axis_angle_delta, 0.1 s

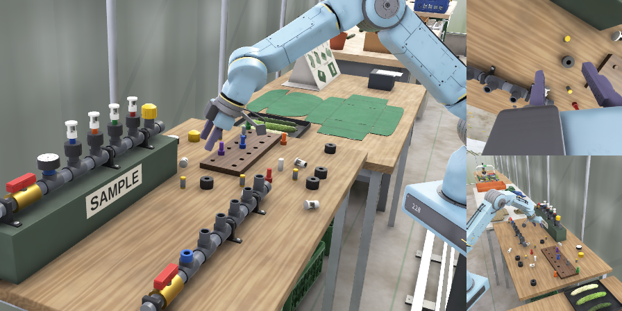R 704 -184 141, 39 -12 -91, -14 -99 6, 54. Base. Camera 1078 882 571, -35 -86 -37, -93 36 5

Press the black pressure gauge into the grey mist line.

position: -1.4 -5.1 0.0; rotation: -0.61 0.21 0.76 20.4
base: 0.0 0.0 0.0
